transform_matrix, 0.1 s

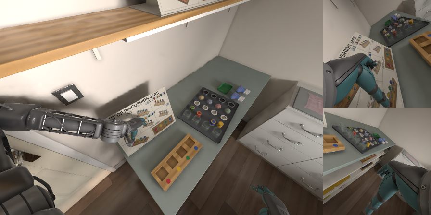R 383 -329 140, 0 0 -100, 100 1 0, 96, tips 15 -12 123, 21 106 124, 4 106 125, -13 107 122. L 394 285 165, 1 1 -100, -100 0 -1, 96, tips 15 12 123, 21 -106 124, 4 -106 125, -13 -107 122. Base. Head 30 53. Camera 225 37 751, 53 30 -79, 50 -87 0
right matrix: -0.010 1.000 0.004 0.383 1.000 0.010 0.002 -0.329 0.002 0.004 -1.000 0.140; gripper: 0.096; thumb: 0.015 -0.012 0.123; index: 0.021 0.106 0.124; middle: 0.004 0.106 0.125; ring: -0.013 0.107 0.122
left matrix: 0.002 -1.000 0.008 0.394 -1.000 -0.002 0.013 0.285 -0.013 -0.008 -1.000 0.165; gripper: 0.096; thumb: 0.015 0.012 0.123; index: 0.021 -0.106 0.124; middle: 0.004 -0.106 0.125; ring: -0.013 -0.107 0.122
base: 0.000 0.000 0.000
head: 0.521 0.917

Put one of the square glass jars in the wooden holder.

right matrix: -0.009 1.000 0.004 0.383 1.000 0.009 0.002 -0.329 0.002 0.004 -1.000 0.140
left matrix: 0.002 -1.000 0.008 0.393 -1.000 -0.002 0.013 0.285 -0.013 -0.008 -1.000 0.165
base: 0.004 -0.001 0.009
